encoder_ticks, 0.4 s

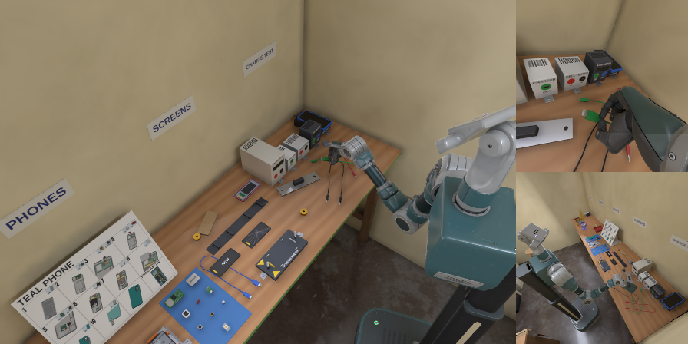R joints 8 11 32 110 -9 -82 46, 469 -472 86, 30 5 -95, 29 -96 4, 0, tips 16 36 106, 20 50 108, 6 44 68, -10 42 60, -21 41 54. Torso joints 718. Base. Camera 281 669 1226, 29 -63 -72, -93 -35 -7
2134,2178,2407,3295,1946,1117,2570,0,16,36,106,20,50,108,6,44,68,-10,42,60,-21,41,54,718,0,0,2048

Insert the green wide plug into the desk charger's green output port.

2204,2135,2282,3246,1658,940,2805,0,18,41,104,20,46,105,6,43,69,-10,41,61,-21,40,55,719,0,0,2048
